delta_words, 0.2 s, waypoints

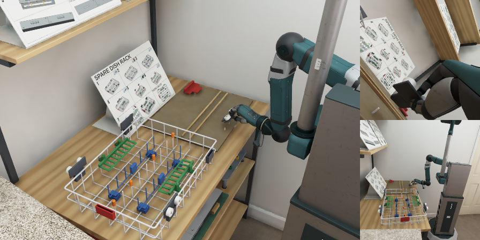R 228 915 1305, -48 56 67, -53 -80 29, 0, tips 15 39 123, 17 54 123, 7 45 63. Base. Camera 998, 0 58 81, 100 0 0

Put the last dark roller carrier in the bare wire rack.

R right 4 up 5 away 1 tipnear 7 cw 1 tipleft 1t501507497i501493497m500500500 B500500500
